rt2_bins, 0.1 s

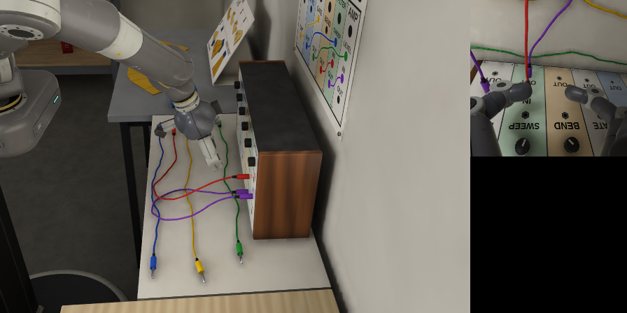R 553 61 141, 36 14 -92, -19 98 8, 43, tips 0 -34 158, 30 124 157, 0 32 160, -30 124 157. Camera 563 -949 835, 3 82 -57, 100 -2 3

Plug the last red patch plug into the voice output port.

0 119 148 125 130 128 143 183 128 128 128 128 128 128 128 128 128 128 128 128
